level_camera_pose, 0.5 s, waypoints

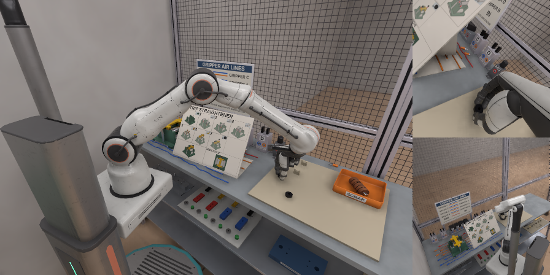R 345 609 803, -1 100 0, 14 0 99, 17, tips 21 45 176, 34 84 178, 8 84 177, -14 57 87, -30 56 78. Base. Camera 640, -1 45 89, 100 2 0
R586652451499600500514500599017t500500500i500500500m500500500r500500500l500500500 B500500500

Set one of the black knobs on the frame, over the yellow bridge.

R586647451499600500515501599003t502523492i497487496m500490496r499502493l500501496
